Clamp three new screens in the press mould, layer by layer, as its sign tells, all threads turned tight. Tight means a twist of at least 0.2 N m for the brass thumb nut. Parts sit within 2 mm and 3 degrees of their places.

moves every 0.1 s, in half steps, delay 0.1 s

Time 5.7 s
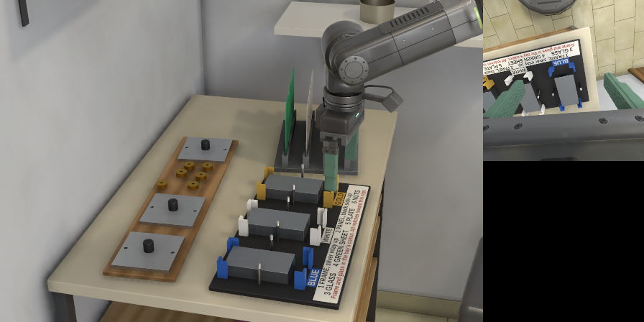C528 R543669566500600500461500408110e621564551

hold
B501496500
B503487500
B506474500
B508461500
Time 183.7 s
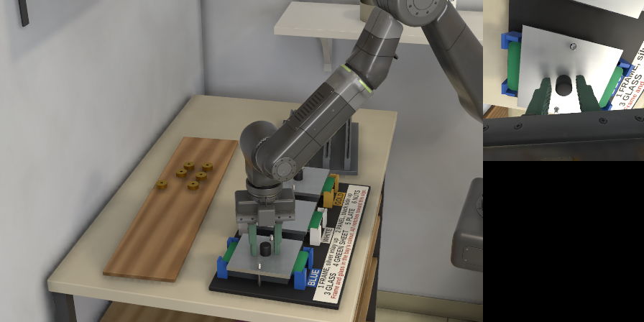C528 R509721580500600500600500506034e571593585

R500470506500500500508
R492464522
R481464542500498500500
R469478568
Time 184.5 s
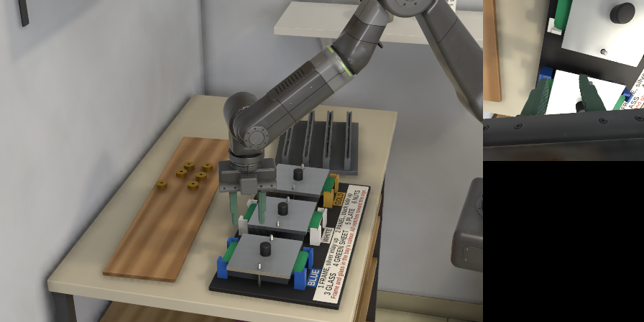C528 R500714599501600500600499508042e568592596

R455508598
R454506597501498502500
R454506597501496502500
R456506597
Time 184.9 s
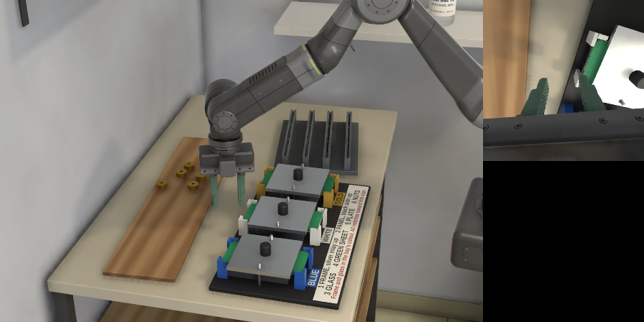C528 R489716621501600500600499509042e560599607

R456508597
R454508597500498503500
R454508597
R457506594500498500500
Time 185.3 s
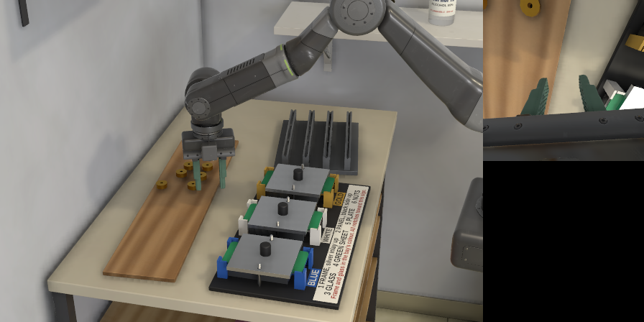C528 R479718642500600499599500511042e553608618

R459506587
R469506566501498502500
R481502542
R493498519
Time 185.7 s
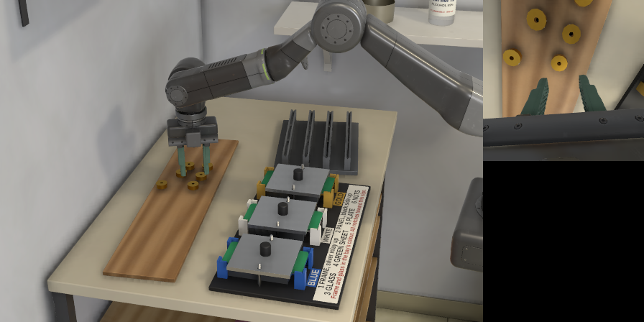C528 R470719660500600499599500513042e547620628

R500498506
hold
hold
R500514500
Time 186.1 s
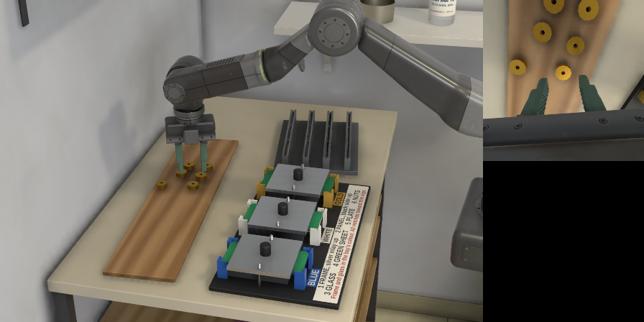C528 R469719663500600500599500513042e546622630

R500528500
R502542499
R502544499
R503536500
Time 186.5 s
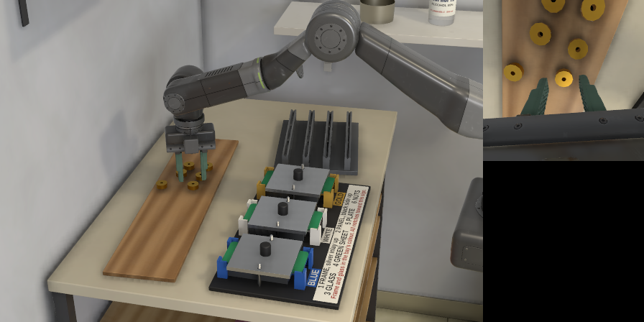C528 R468726663500600500599500513042e545625630

R503520500
R503506500
hold
hold
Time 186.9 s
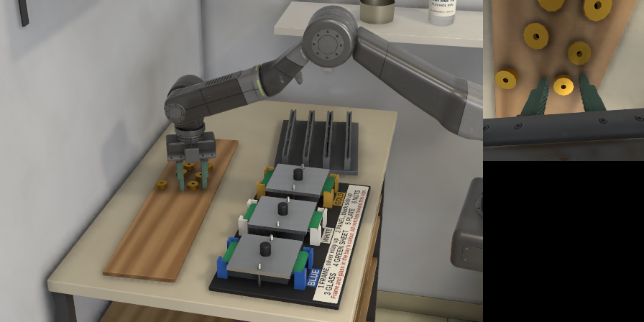C528 R468731663500600500599500513042e544628630

R502498499500500500460
R502498499500500500460
R503500500500500500460
hold
R503498500500500500471
hold
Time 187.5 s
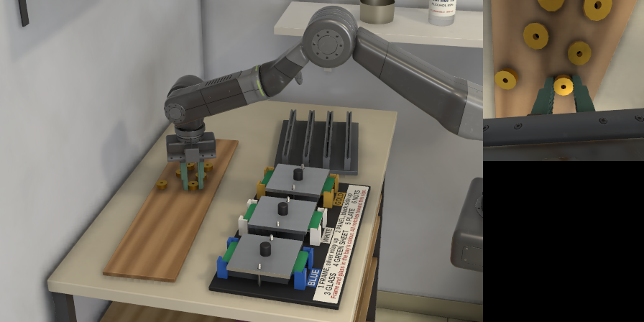C528 R468731663500600500599500513024e543628630

R502492499
R502480499
R508466488500496500500
R519460473500488500500
R532462452500480500500
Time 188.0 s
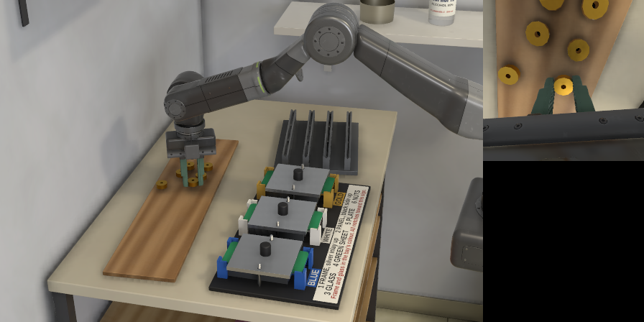C528 R469727662500600500599500514024e545625629

R544474434500472500500
R551484420500466500500
R552490416500466500500
R554490418500466500500
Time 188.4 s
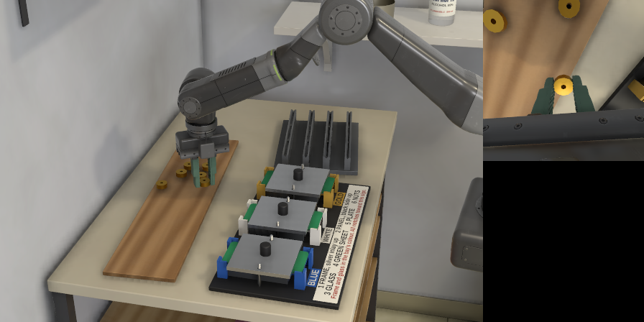C528 R477722648500600500594500533024e551612622

R554488418499466498500
R554488418499464498500
R554490418500464500500
R554490418500466500500
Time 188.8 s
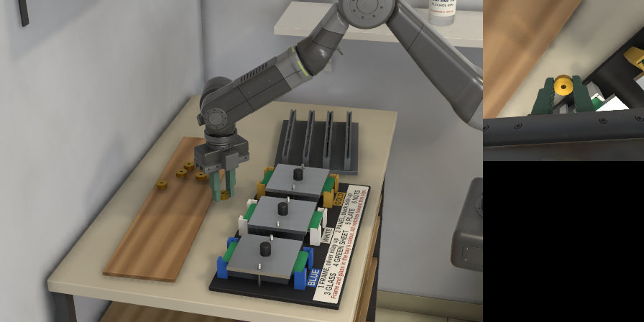C528 R489720630500600500582500557024e558602612

R554488418500466500500
R554488418499466498500
R554490418499466498500
R552490419500466500500
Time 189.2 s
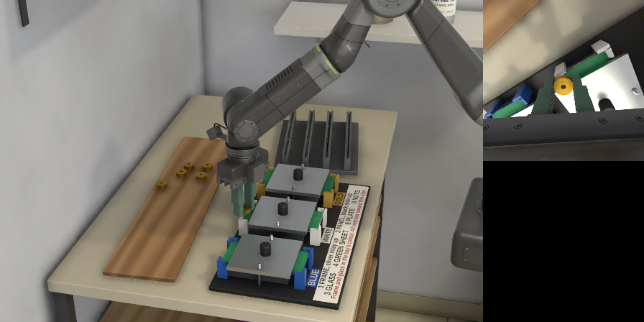C528 R500718612500600500564500577024e565594602

R550490423498466501500
R544490437497472500500
R531494456499482498500
R516496476500490500500
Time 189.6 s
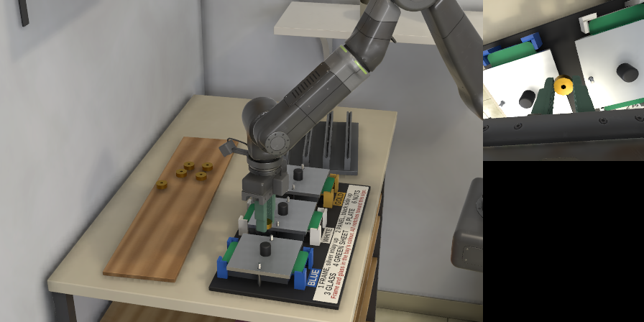C528 R511716595500600500544500590024e573589593

R509496492
hold
R501498502
hold
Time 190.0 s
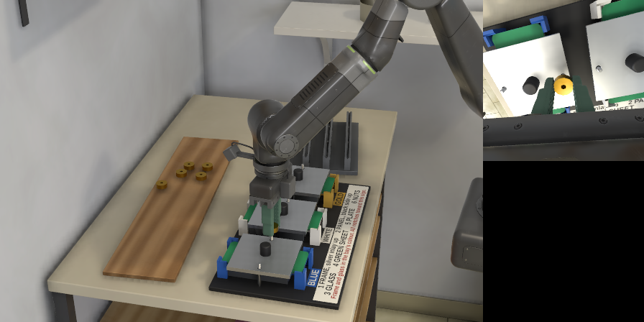C528 R513715592500600500540500592024e574588592

hold
R503504500
R503510500
R501512502
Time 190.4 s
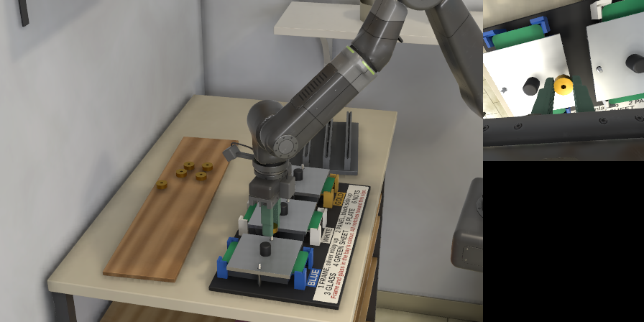C528 R512716592500600500540500592024e574588592

R503510503
R504508502
R503506500500508500500
R501504502500546500500
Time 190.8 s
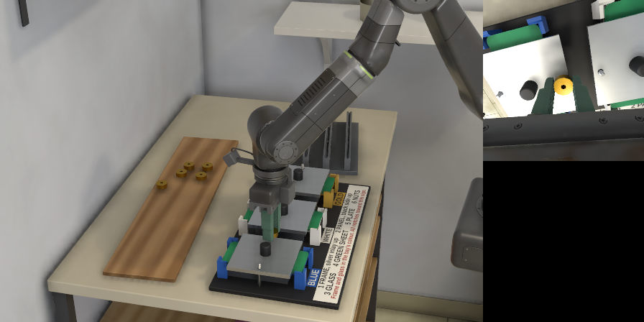C528 R513719592500600500540500592024e572589591

R501500502500586500500
R501500502500606500500
R501500502500610500500
R501500502500610500500
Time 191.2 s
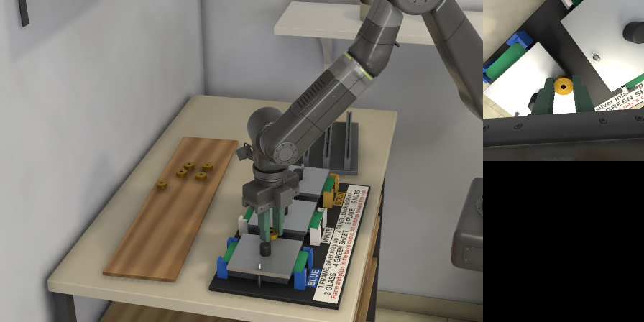C528 R512719592500600500582500558024e572590591

R501500502500608500500
R501500502500608500500
R501500502500610500500
R501500502500610500500
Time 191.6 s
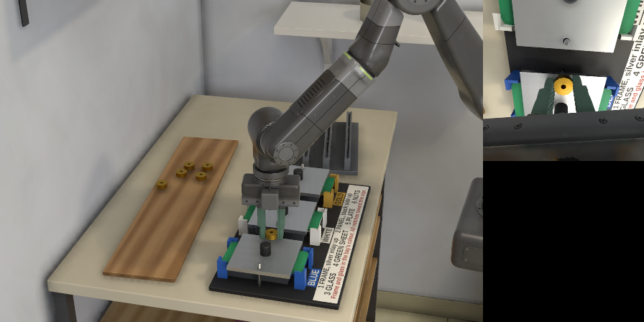C528 R513719592500600500598500480024e572590591

R501500502500610500500
R501500502500610500500
R501500502500610500500
R501500502500610500500
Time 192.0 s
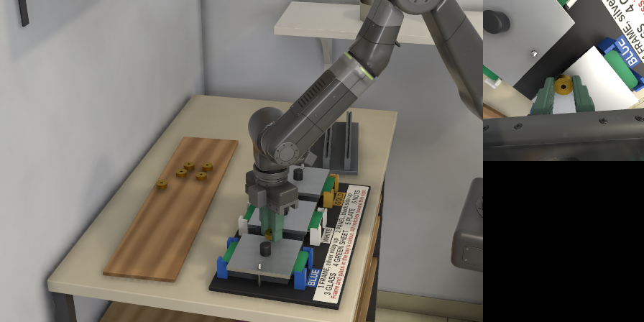C528 R513719592500600500551500414024e572590591

R501500502500610500500
R501500502500610500500
R501500502500610500500
R501500502500610500500
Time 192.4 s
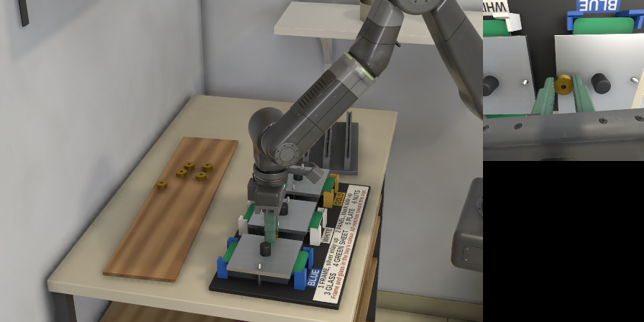C528 R513720592500600500471500404024e572590591

R501500502500608500500
R501500502500608500500
R501500502500610500500
R501500502500610500500
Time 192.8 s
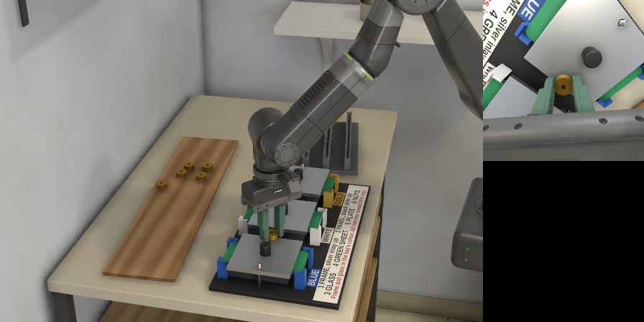C528 R513720592500600500410500456024e572590591

R501500502500610500500
R501500502500610500500
R501500502500610500500
R501500502500610500500
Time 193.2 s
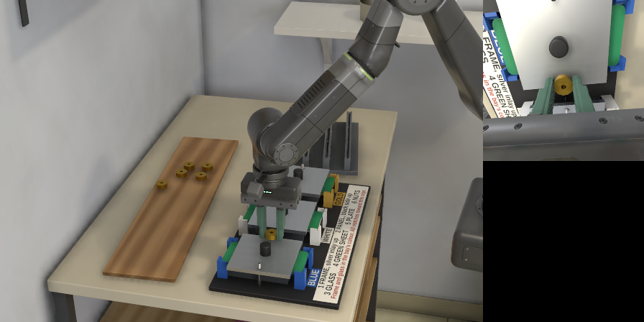C528 R512720592500600500407500537024e572590591

R501500502500602500510
R501500502500564500500
R501500502500524500500
hold
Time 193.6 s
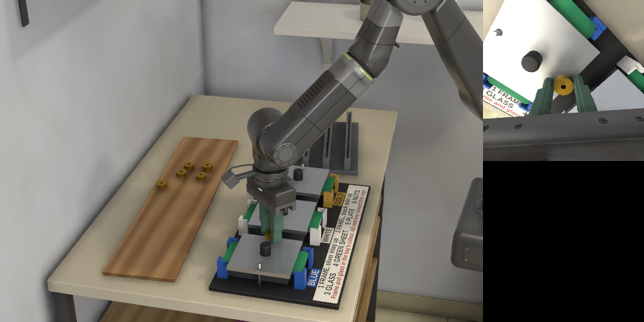C528 R512720592500600500452500588034e572590591

hold
hold
hold
R504498502500454500500
R504498502500408500500
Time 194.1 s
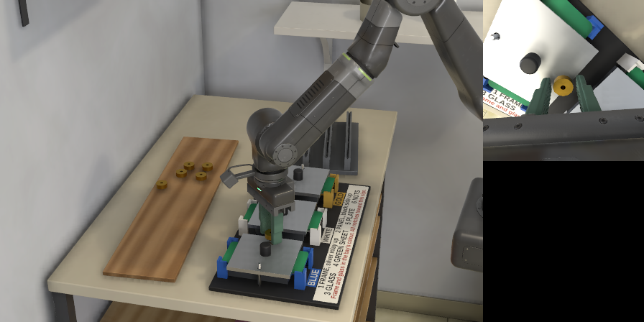C528 R512720592501600500450500586034e572590591

R503498500498390501500
R501498502498390501500
R501498502500390500500
R503498500500390500500
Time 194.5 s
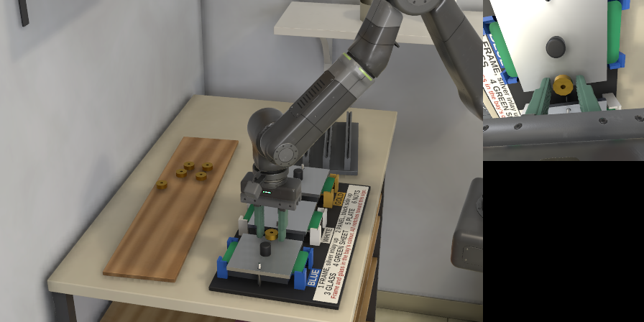C528 R512720592500600500403500523034e572590591

R503498500500390500500
R503498500500390500500
R503498500500390500500
R501498502500390500500
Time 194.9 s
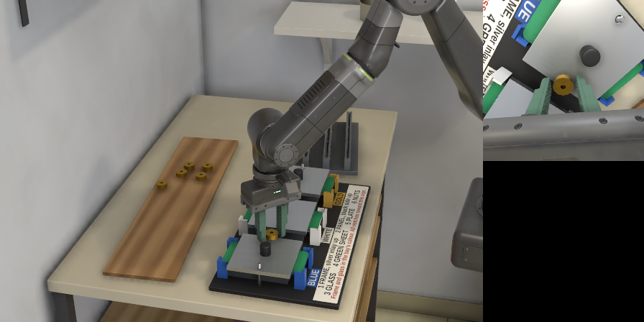C528 R512720592500600500418500443034e572590591

R503498503500390500500
R504498502500390500500
R503498500498390501500
R503498500500390500500
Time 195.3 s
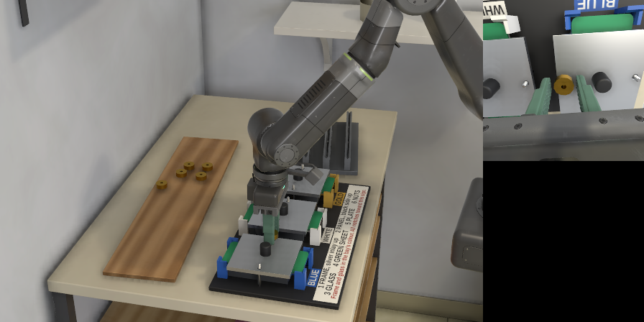C528 R513720592500600500487500401034e572590591

R501498502500390500500
R501498502500390500500
R503498503500390500500
R503498500500390500500
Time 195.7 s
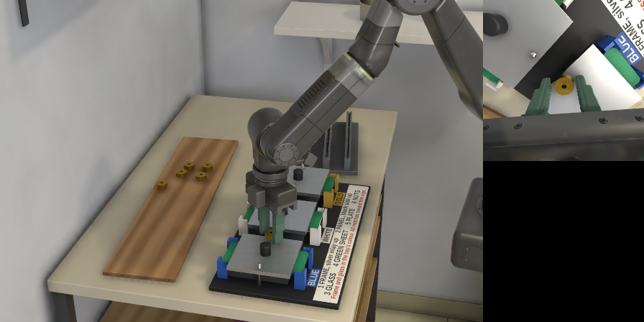C528 R512720592500600500564500423034e572590591

R503498500500390500500
R503498500500390500500
R503498500500390500500
R503498500500390500500
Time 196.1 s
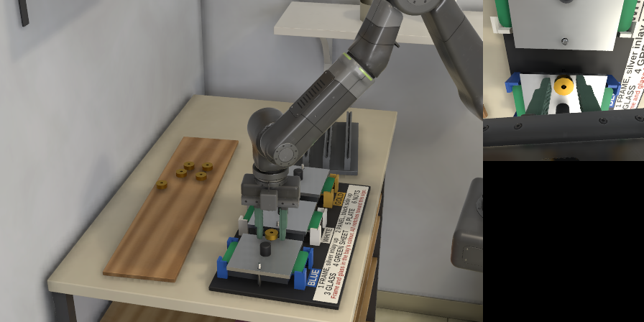C528 R512720592500600500600500496034e572590591

R501498502498388501500
R501498502498388501500
R503498503500390500500
R504498502500390500500
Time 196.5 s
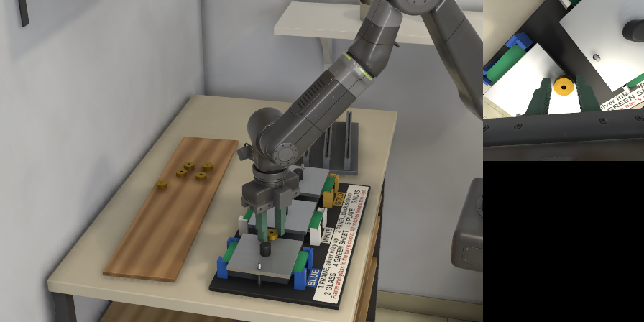C528 R512720592500600500570500572034e572590591

R503498500500390500500
R503498500500398500466
R503498500498438501500
R501498502498478501500
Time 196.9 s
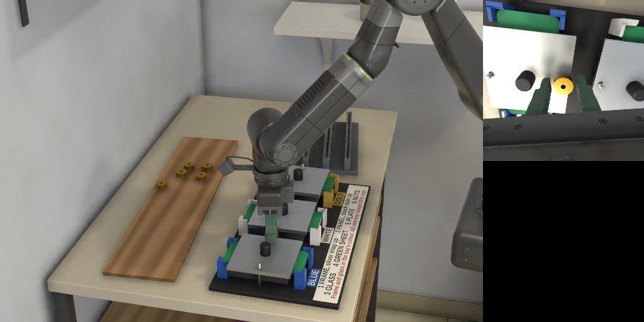C528 R513720592501600500501500600034e572590591

hold
hold
hold
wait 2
R504498502500546500500
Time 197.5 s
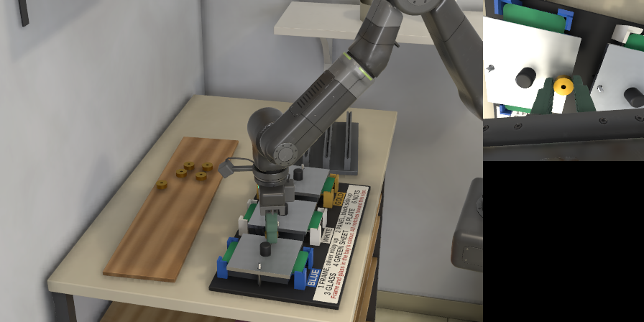C528 R512720592500600500497500600025e572590591

R504498502500594500500
R503498500500610500500
R503498500500610500500
R503498500500610500500
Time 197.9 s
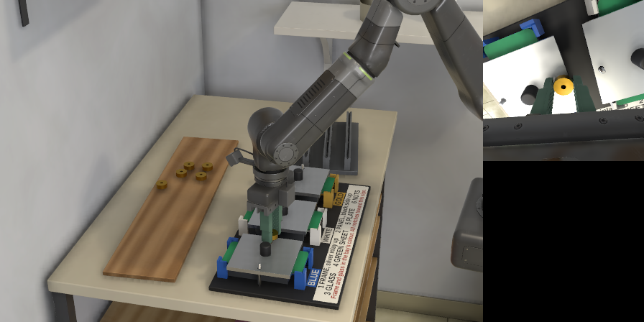C528 R512720592500600500558500581025e572590591

R501498502500610500500
R501498502500610500500
R501498502500610500500
R501498502500610500500
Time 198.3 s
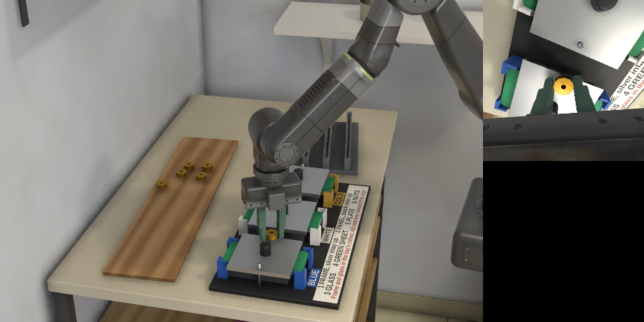C528 R512720592500600500599500512025e572590591

R501498502500610500500
R501498502500610500500
R501498502500610500500
R501498502500612500500
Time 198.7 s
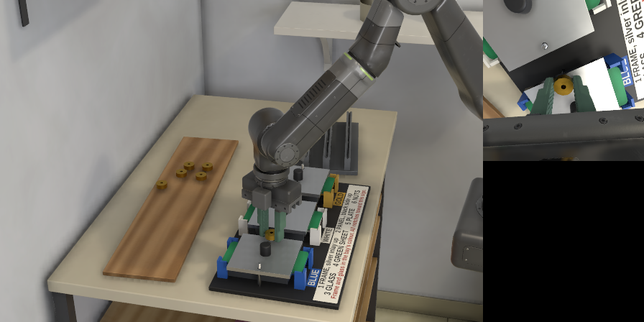C528 R513720592500600500576500434025e572590591

R501498502500612500500
R501498502500610500500
R501498502500610500500
R501498502500610500500
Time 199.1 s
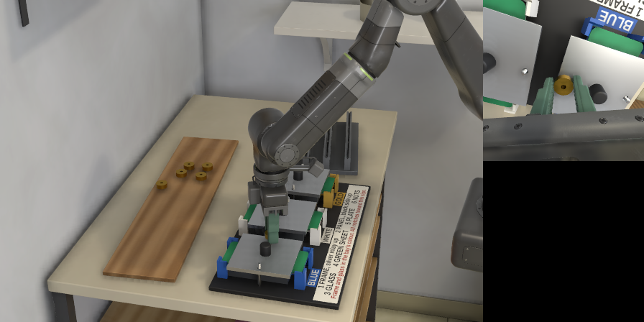C528 R513720592500600500502500400025e572590591

R501498502500610500500
R501498502500610500500
R501498502500610500500
R501498502500610500500
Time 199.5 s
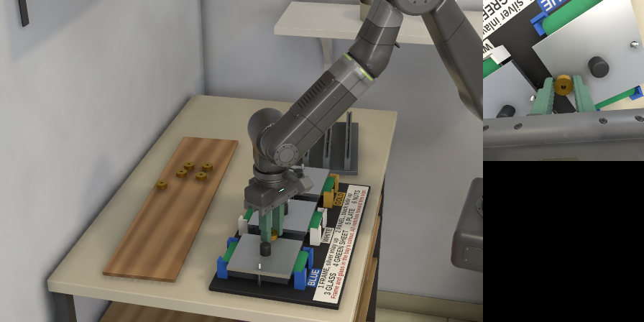C528 R513720592500600500427500431025e572590591

R501498502500610500500
R501498502501610502500
R503498503501610502500
R503498503500610500500
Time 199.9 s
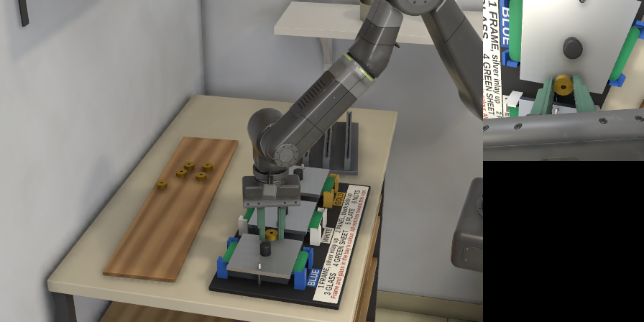C528 R513720592500600500400500507025e572590591

R503498503500612500500
R503498503500612500500
R503498503500602500510
R503498503500564500508
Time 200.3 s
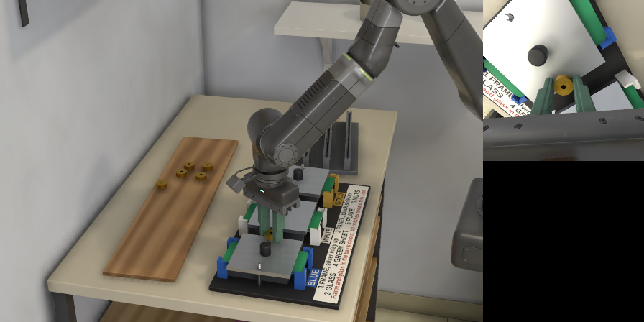C528 R512720592500600500438500579025e572590591

R503498503500524500500
hold
R503498500
hold
